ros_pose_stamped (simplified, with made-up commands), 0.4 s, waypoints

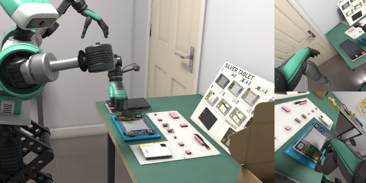R 454 -132 893, 0 10 -100, 1 -100 -10, 17, tips 17 25 106, 16 72 112, 6 43 74, -10 40 66, -21 39 60. L 401 208 1166, 0 0 -100, -100 0 0, 96, tips 15 12 123, 21 -106 124, 4 -106 125, -13 -107 122, -28 -104 102. Base. Camera 83 -1512 1494, 29 90 -33, 96 -29 3
right_pose: {position: {x: 0.4542, y: -0.1322, z: 0.8933}, orientation: {x: -0.999, y: -0.003, z: -0.001, w: 0.048}}
right_gripper: {position: 0.0174}
right_thumb: {thumb_x: 0.0173, thumb_y: 0.0254, thumb_z: 0.1061}
right_index: {index_x: 0.0159, index_y: 0.0722, index_z: 0.1123}
right_middle: {middle_x: 0.0064, middle_y: 0.0434, middle_z: 0.0741}
right_ring: {ring_x: -0.0096, ring_y: 0.0402, ring_z: 0.0659}
right_little: {little_x: -0.0209, little_y: 0.0390, little_z: 0.0596}
left_pose: {position: {x: 0.4011, y: 0.2083, z: 1.1663}, orientation: {x: 0.707, y: -0.707, z: 0.000, w: 0.001}}
left_gripper: {position: 0.0960}
left_thumb: {thumb_x: 0.0151, thumb_y: 0.0120, thumb_z: 0.1231}
left_index: {index_x: 0.0211, index_y: -0.1057, index_z: 0.1242}
left_middle: {middle_x: 0.0040, middle_y: -0.1062, middle_z: 0.1253}
left_ring: {ring_x: -0.0126, ring_y: -0.1069, ring_z: 0.1215}
left_little: {little_x: -0.0282, little_y: -0.1044, little_z: 0.1022}
base: {forward: 0.0000, left: 0.0000, turn_left: 0.000}

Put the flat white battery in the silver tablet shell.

right_pose: {position: {x: 0.4774, y: -0.2789, z: 0.9025}, orientation: {x: -1.000, y: 0.016, z: 0.001, w: 0.025}}
right_gripper: {position: 0.0157}
right_index: {index_x: 0.0169, index_y: 0.0682, index_z: 0.1083}
right_middle: {middle_x: 0.0064, middle_y: 0.0434, middle_z: 0.0742}
right_ring: {ring_x: -0.0096, ring_y: 0.0403, ring_z: 0.0659}
right_little: {little_x: -0.0212, little_y: 0.0394, little_z: 0.0593}
left_pose: {position: {x: 0.4001, y: 0.2077, z: 1.1665}, orientation: {x: 0.707, y: -0.707, z: 0.000, w: 0.000}}
base: {forward: 0.0000, left: -0.0001, turn_left: 0.000}
